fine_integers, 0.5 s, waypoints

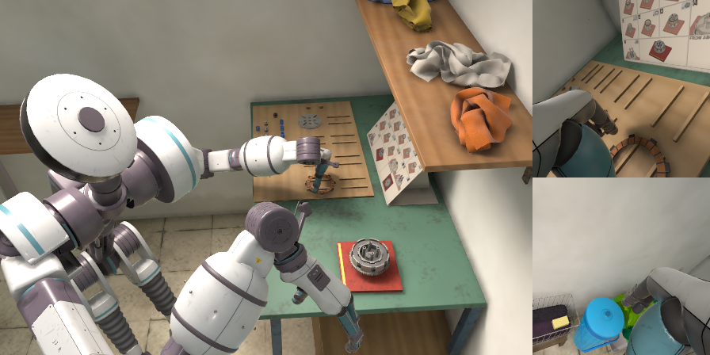R 687 100 458, 0 1 -100, 100 0 0, 119, tips 21 -14 152, 30 130 154, 6 130 155. L 194 771 55, -1 0 -100, 36 -93 0, 80, tips 21 11 152, 21 -123 155, 8 -54 93. Base. Camera 959 -336 1351, -50 52 -69, 75 66 -4
68658,10013,45822,-22167,-22210,-55,11900,2132,-1356,15192,2993,12958,15361,576,13027,15451,19365,77088,5480,30879,5676,-183,7979,2092,1136,15242,2145,-12323,15470,846,-5442,9289,0,0,0

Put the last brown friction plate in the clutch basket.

68659,10006,45795,-22167,-22210,-55,11900,2124,-1353,15192,2996,12954,15362,572,13022,15453,19350,77054,2536,30938,5685,35,8011,2055,1085,15255,2133,-12740,15323,849,-5435,9240,8,-5,0
